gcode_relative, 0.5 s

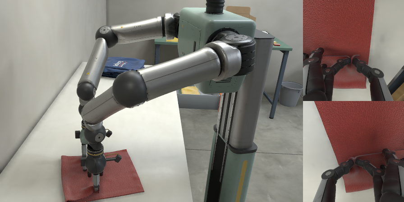R 511 -101 827, 0 -1 -100, 5 100 -1, 1, tips 0 -8 143, 23 78 145, 0 11 145, -23 78 145. L 500 104 830, 1 0 -100, 3 100 0, 1, tips 0 6 144, 23 -79 145, 0 -13 145, -23 -77 145. Base. Camera 548 1070 1625, -23 -88 -41, -97 23 5

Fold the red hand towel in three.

T1 G91 G1 X-0.1 Y-4.4 Z-0.9 A0.0 B0.0 C0.0 S20.2
T1 M100 (thumb) 0.0 -40.7 14.9
T1 M100 (index) 0.0 23.8 -15.4
T1 M100 (middle) 0.0 48.9 24.0
T1 M100 (ring) 0.0 19.0 -11.4
T2 G91 G1 X-0.1 Y3.6 Z0.1 A0.0 B0.0 C0.0 S19.0
T2 M100 (thumb) 0.0 44.5 15.5
T2 M100 (index) 0.0 -17.2 -11.0
T2 M100 (middle) 0.0 -50.0 24.4
T2 M100 (ring) 0.0 -19.4 -11.2
